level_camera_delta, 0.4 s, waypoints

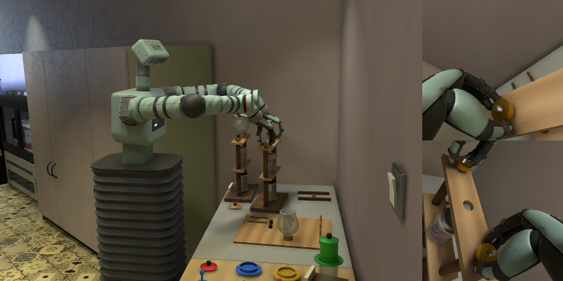R 223 392 1874, 0 100 -1, 95 1 33, 29, tips 12 18 105, 18 60 106, 3 59 105. L 282 394 2036, -1 100 0, -100 -1 -7, 28, tips 14 -18 104, 19 -60 106, 3 -58 105. Base. Camera 697, -1 20 98, 100 3 0

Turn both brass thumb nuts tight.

R500501499501417500501t500500500i500500500m500501500 L501500498501416500501t500499500i500500500m500500500 B500500500
